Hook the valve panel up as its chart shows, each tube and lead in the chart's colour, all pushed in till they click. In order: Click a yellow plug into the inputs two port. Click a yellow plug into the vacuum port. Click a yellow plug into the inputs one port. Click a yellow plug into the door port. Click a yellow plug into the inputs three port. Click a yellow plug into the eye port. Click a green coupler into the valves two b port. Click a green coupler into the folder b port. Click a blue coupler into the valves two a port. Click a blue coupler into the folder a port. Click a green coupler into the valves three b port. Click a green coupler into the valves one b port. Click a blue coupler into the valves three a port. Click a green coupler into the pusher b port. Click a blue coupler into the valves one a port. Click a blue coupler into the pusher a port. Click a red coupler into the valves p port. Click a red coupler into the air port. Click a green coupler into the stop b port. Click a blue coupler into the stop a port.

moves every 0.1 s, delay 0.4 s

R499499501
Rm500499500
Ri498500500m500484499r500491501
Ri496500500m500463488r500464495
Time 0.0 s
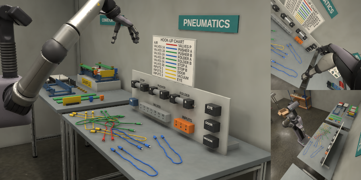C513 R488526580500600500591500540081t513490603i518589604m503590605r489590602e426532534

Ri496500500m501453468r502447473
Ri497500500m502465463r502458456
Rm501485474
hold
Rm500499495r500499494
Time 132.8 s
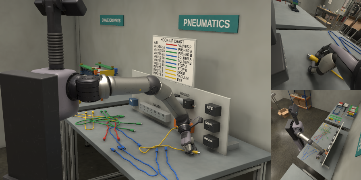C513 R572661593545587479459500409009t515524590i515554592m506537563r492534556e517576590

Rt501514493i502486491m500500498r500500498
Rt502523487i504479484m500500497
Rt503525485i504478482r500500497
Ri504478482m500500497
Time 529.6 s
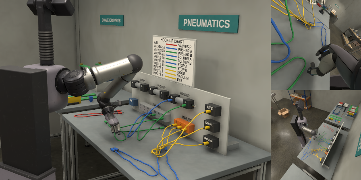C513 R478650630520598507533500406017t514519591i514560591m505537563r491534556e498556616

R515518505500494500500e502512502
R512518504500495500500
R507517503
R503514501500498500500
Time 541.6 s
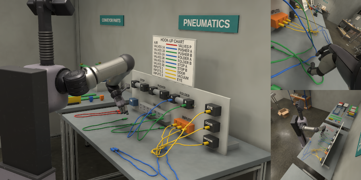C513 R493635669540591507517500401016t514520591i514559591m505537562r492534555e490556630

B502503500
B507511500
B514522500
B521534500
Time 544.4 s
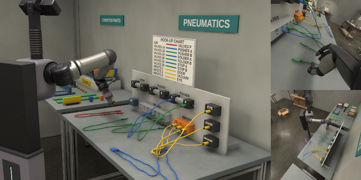C513 R471636717542590509521500402016t514520591i514559591m505536563r492534555e465556679

R532514464501493496500
R524519472501494497500
R516523481501495498500
R508523490500496498500
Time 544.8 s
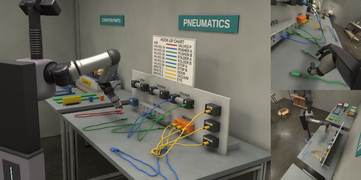C513 R484639704545588514530500404016t514520591i514559591m505536563r492534555e471554666

R503519496
R500511499500499499500
hold
hold
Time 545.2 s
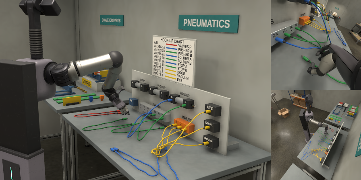C513 R491646696546587518536500407016t514520591i514559591m505536563r492534555e474557661

hold
R503502500500501500500
R507505499500503500500
R514510498500505500500
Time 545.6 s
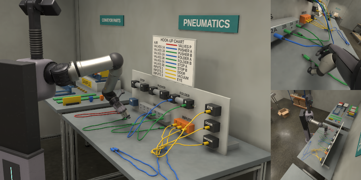C513 R491649696546587518537500407016t514520591i514559591m505536563r492534555e474559662

R518514497500507500500
R518517497500507500500
R515517498500506499500
R508517499
R503516500
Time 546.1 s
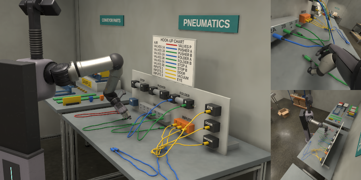C513 R494652695547587517533500406016t514520591i514559591m505536563r492534555e474561663

R500512500
R499508500
hold
hold
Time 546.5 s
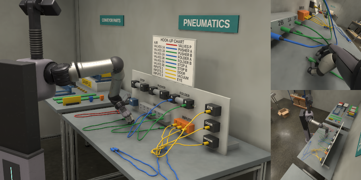C513 R499658695548587513527500404016t514520591i514559591m505536563r492534555e474566665

hold
Rt501505500i501495500
hold
Ri500495500
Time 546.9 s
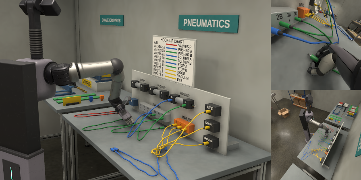C513 R499661695548586513527500404015t514520591i514559591m505536562r492534555e473567666

Ri500495500
Ri500495501
Rt500501500i501495500
Rt500503500i501495500
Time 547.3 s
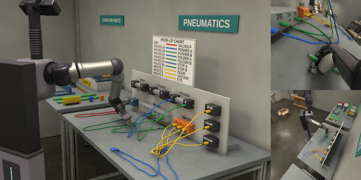C513 R499661695548587513527500404009t514524591i515555591m506536562r492534555e473567666

Rt500503500i500500499
Rt500504498i500495498
Rt502513492i503486491m500500498r500500498
Rt503521486i505479485m500500497
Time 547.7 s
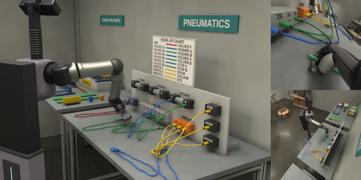C513 R499661695548587513527500404005t515525591i515550592m506536562r492534555e473567666

Rt503523485i505478483r500500497
Rm500500497
R499499500t503521487i505480485r500500498
Rt502517490i504483489m500500497r500500498
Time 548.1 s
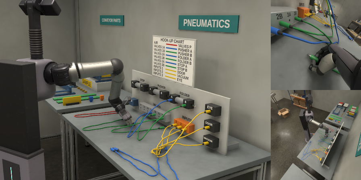C513 R499661695548587513527500404002t515527590i515548591m506536561r492534554e473567666

Rt501513493i503486492r500500498
Rt501511495i503488494m500500497r500500498
Rr500501498
Rm500500498r500501498
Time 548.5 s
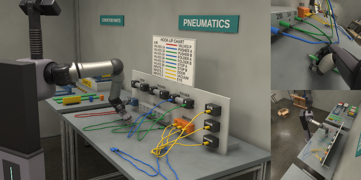C513 R499661695548586513527500404001t515528590i515548591m506536557r492534552e473567666

hold
R499498500
R499495500m500501499r500501499
R497489502497499500500
